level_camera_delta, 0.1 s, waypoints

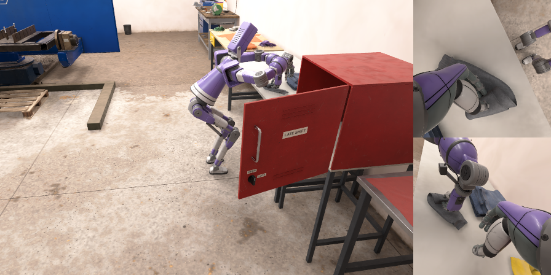R 644 749 2283, 5 100 8, 52 -9 85, 42, tips 15 18 125, 21 75 125, 4 75 126, -12 76 122. L 588 896 2525, -23 64 73, -20 -77 61, 15, tips 15 -33 124, 21 -63 126, 4 -63 125, -13 -63 121. Base. Camera 1742, 0 50 87, 100 0 0

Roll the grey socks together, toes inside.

R500500501500501500501t500500500i500500500m500500500r500500500 L502500498485499495510t500507500i500495500m500495500r500495500 B500500500
